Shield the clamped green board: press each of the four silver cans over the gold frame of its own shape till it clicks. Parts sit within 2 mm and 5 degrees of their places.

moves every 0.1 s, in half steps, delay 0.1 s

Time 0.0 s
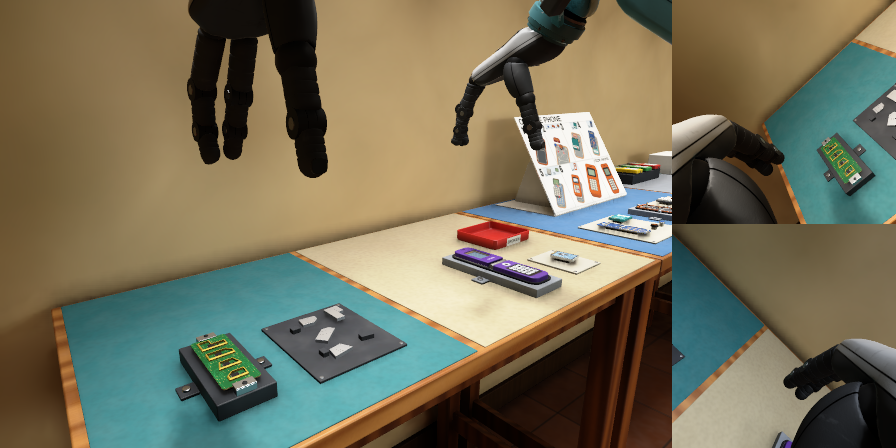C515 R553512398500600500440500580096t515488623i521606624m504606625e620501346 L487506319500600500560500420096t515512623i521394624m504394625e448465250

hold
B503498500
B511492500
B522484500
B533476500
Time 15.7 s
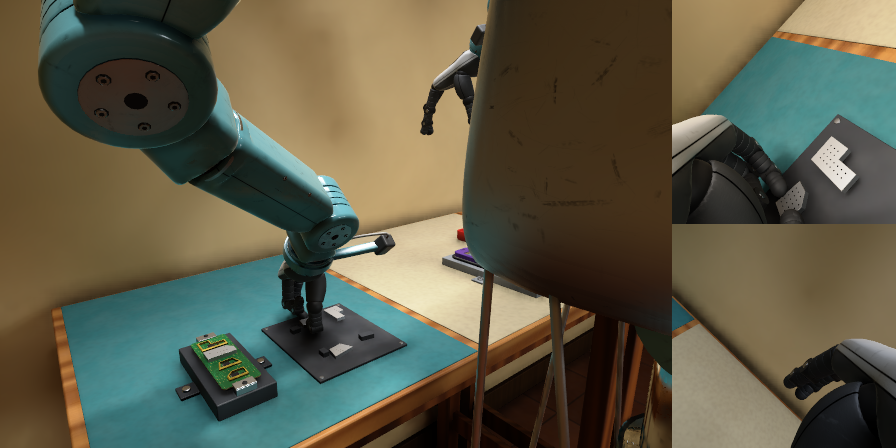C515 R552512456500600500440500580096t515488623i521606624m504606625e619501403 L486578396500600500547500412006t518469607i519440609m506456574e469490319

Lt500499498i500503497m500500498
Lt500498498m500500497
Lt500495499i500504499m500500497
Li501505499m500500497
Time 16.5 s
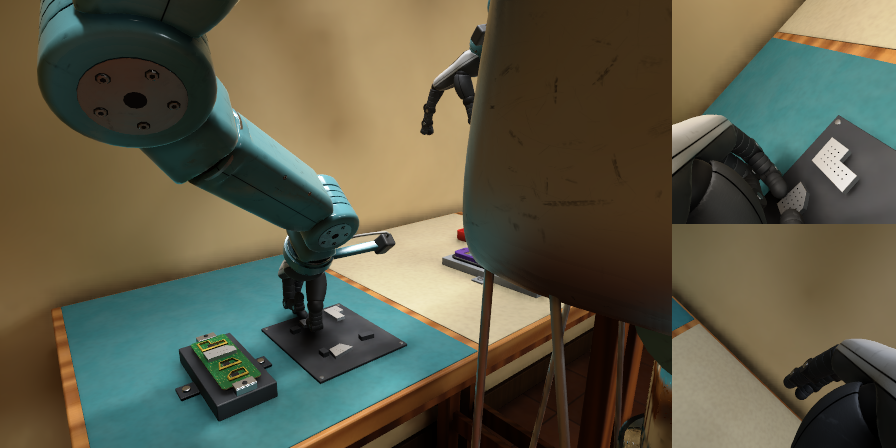C515 R552512456500600500440500580096t515488623i521606624m504606625e619501403 L486578396500600500547500412005t518469607i518440608m507456568e469490319

L499480499500504500500
L499474499500518500500
L497474494500538500500m500500497
L495472483500564500500e448446489
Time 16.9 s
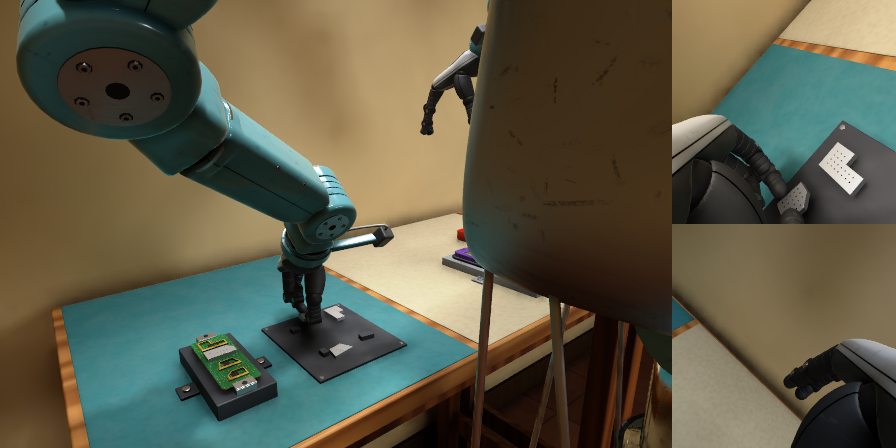C515 R552512456500600500440500580096t515488623i521606624m504606625e619501403 L486574396500600500539500408005t518469607i518440608m507456566e464487318

L490470471499584499500e439422497
L487474463499594499500m500499499e447404514
L486478459499598499500
L483482456499598499500
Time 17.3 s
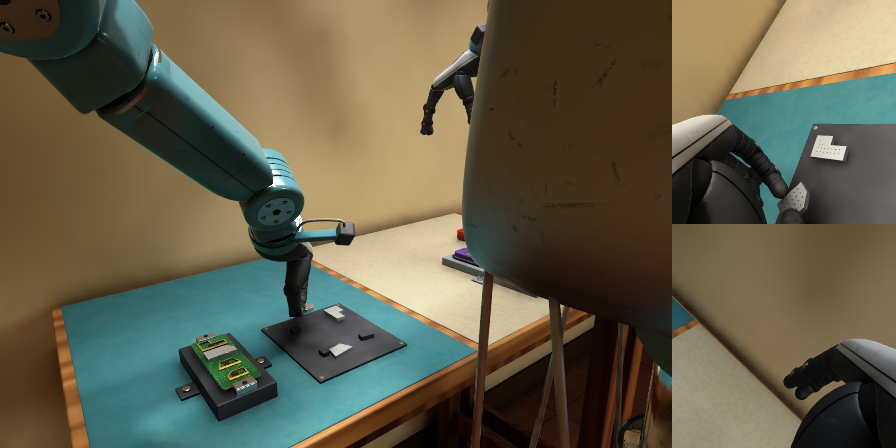C515 R552512456500600500440500580096t515488623i521606624m504606625e619501403 L484568388500600500471500404006t518469607i518440608m507456563e454469320

L479484457500594500500e511422561
L479488457500588500500e512458536
L482494454497584500500e509490519
L482496454497586500500e510510513
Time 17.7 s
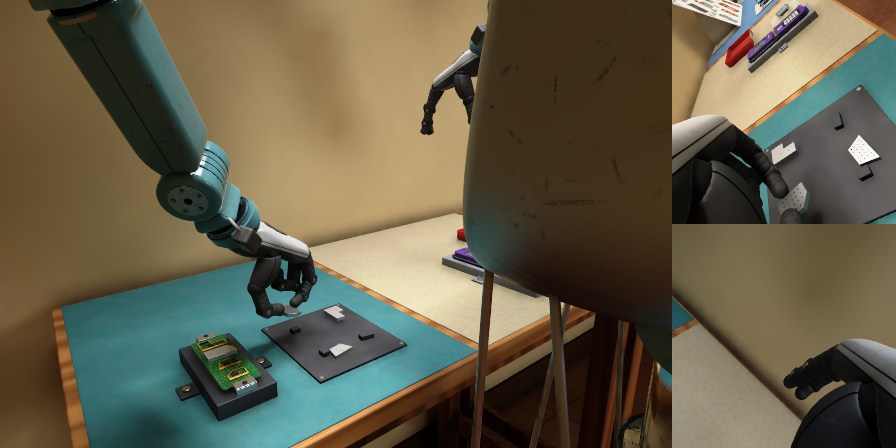C515 R552512456500600500440500580096t515488623i521606624m504606625e619501403 L480566379500600502419501441006t518469607i518440608m507455563e455459328

L482498454497592500500e511526506
L483500453497596500500e514534503
L483502450499596501500e514538503
L483504453499596501500e518536502
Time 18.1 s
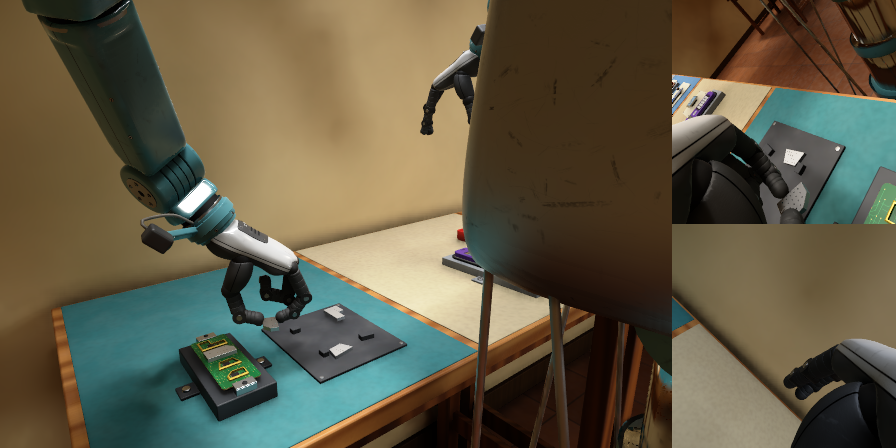C515 R552512456500600500440500580096t515488623i521606624m504606625e619501403 L476565371500600501400501496006t518469607i518440608m507455563e458464329

L483506453499596501500e518534505
L484508454499594501500e518532505
L484512457500592500500e517524506
L490514469500576500500e517514512
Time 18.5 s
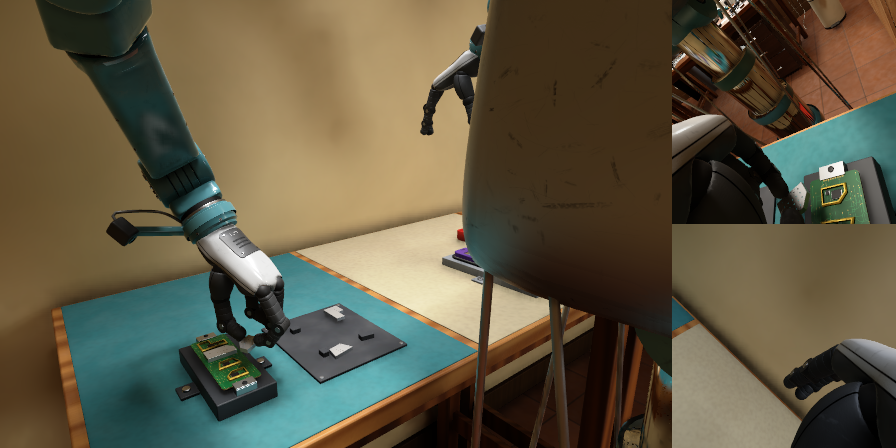C515 R552512456500600500440500580096t515488623i521606624m504606625e619501403 L472567360500600500425500567006t518469607i518440608m507455563e461470329

L496516481500552500500e515512510
L499510493500528500500e510510505
hold
hold
